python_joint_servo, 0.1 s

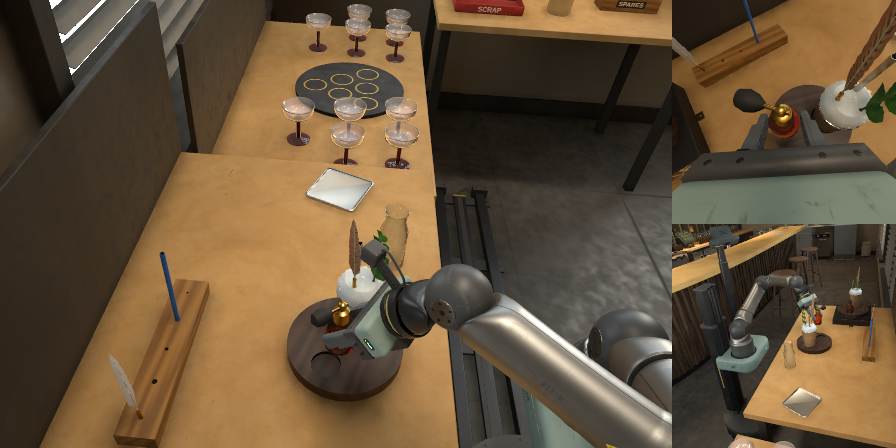R joints -90 66 -116 120 -117 -57 169, 502 71 1003, 58 -32 -75, -49 -87 0, 45. Torso joints 376. Base. Camera 504 571 1653, 2 -74 -67, -100 -7 4
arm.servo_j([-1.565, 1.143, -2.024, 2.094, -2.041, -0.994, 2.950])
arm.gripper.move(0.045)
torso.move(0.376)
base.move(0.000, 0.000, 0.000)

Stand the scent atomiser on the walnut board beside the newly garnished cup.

arm.servo_j([-1.551, 1.180, -1.936, 2.160, -1.958, -0.919, 2.935])
arm.gripper.move(0.040)
